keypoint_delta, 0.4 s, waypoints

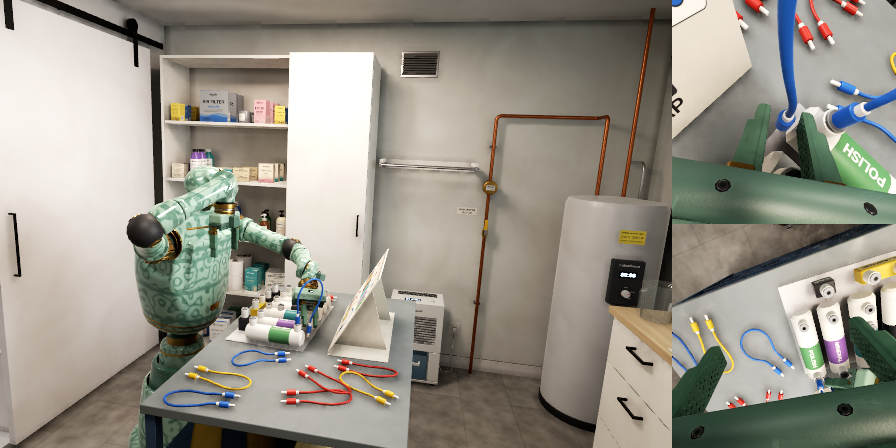R -346 336 1351, 0 100 0, 30 0 95, 110. L -61 569 1334, 11 65 -75, -95 -16 -28, 25. Base. Camera 642, 1 17 98, 100 -4 0

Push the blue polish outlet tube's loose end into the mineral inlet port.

R500500500 L500504496
